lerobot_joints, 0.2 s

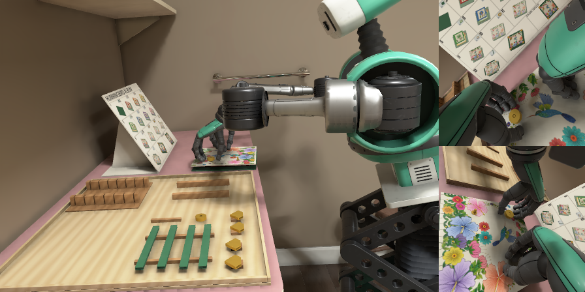R joints 76 64 -58 97 98 -65 -35, 564 -245 36, 0 -1 -100, 50 86 0, 9, tips 15 36 125, 21 59 126, 4 60 125, -13 60 122, -28 62 109. L joints 105 1 -94 79 53 -81 85, 581 -124 36, 0 -1 -100, -100 -6 0, 35, tips 15 -22 125, 21 -72 125, 4 -72 125, -12 -73 122, -28 -74 110. Torso joints 135. Base. Camera 181 981 385, 31 -92 -26, -95 -30 -7
{"right_j1.pos": 76.3, "right_j2.pos": 64.2, "right_j3.pos": -57.9, "right_j4.pos": 96.9, "right_j5.pos": 98.3, "right_j6.pos": -65.2, "right_j7.pos": -34.8, "right_grip.pos": 9, "right_thumb_x.pos": 14.9, "right_thumb_y.pos": 35.6, "right_thumb_z.pos": 124.9, "right_index_x.pos": 20.9, "right_index_y.pos": 59.0, "right_index_z.pos": 125.8, "right_middle_x.pos": 4.2, "right_middle_y.pos": 59.9, "right_middle_z.pos": 125.0, "right_ring_x.pos": -12.7, "right_ring_y.pos": 59.7, "right_ring_z.pos": 122.0, "right_little_x.pos": -27.6, "right_little_y.pos": 62.1, "right_little_z.pos": 109.3, "left_j1.pos": 104.9, "left_j2.pos": 1.4, "left_j3.pos": -93.7, "left_j4.pos": 79.2, "left_j5.pos": 53.1, "left_j6.pos": -81.3, "left_j7.pos": 85.3, "left_grip.pos": 36, "left_thumb_x.pos": 15.0, "left_thumb_y.pos": -22.1, "left_thumb_z.pos": 124.5, "left_index_x.pos": 21.2, "left_index_y.pos": -71.7, "left_index_z.pos": 124.9, "left_middle_x.pos": 4.0, "left_middle_y.pos": -72.2, "left_middle_z.pos": 125.1, "left_ring_x.pos": -12.2, "left_ring_y.pos": -72.5, "left_ring_z.pos": 121.6, "left_little_x.pos": -27.6, "left_little_y.pos": -74.3, "left_little_z.pos": 109.6, "t1.pos": 135.1, "forward.pos": 0.0, "left.pos": 0.0, "turn_left.pos": 0.0}

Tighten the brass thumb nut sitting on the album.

{"right_j1.pos": 75.0, "right_j2.pos": 64.0, "right_j3.pos": -58.7, "right_j4.pos": 96.1, "right_j5.pos": 97.9, "right_j6.pos": -64.0, "right_j7.pos": -35.9, "right_grip.pos": 25, "right_thumb_x.pos": 15.4, "right_thumb_y.pos": 24.6, "right_thumb_z.pos": 125.9, "right_index_x.pos": 20.9, "right_index_y.pos": 68.0, "right_index_z.pos": 126.9, "right_middle_x.pos": 4.3, "right_middle_y.pos": 59.8, "right_middle_z.pos": 125.6, "right_ring_x.pos": -12.7, "right_ring_y.pos": 59.7, "right_ring_z.pos": 122.0, "right_little_x.pos": -27.5, "right_little_y.pos": 62.0, "right_little_z.pos": 109.3, "left_j1.pos": 105.0, "left_j2.pos": 1.0, "left_j3.pos": -93.7, "left_j4.pos": 78.3, "left_j5.pos": 53.3, "left_j6.pos": -81.0, "left_j7.pos": 84.6, "left_grip.pos": 36, "left_thumb_x.pos": 15.3, "left_thumb_y.pos": -22.0, "left_thumb_z.pos": 124.4, "left_index_x.pos": 21.2, "left_index_y.pos": -71.8, "left_index_z.pos": 124.9, "left_middle_x.pos": 4.0, "left_middle_y.pos": -71.8, "left_middle_z.pos": 125.0, "left_ring_x.pos": -12.2, "left_ring_y.pos": -72.9, "left_ring_z.pos": 121.6, "left_little_x.pos": -27.5, "left_little_y.pos": -74.1, "left_little_z.pos": 109.6, "t1.pos": 134.0, "forward.pos": 0.0, "left.pos": 0.0, "turn_left.pos": 0.0}
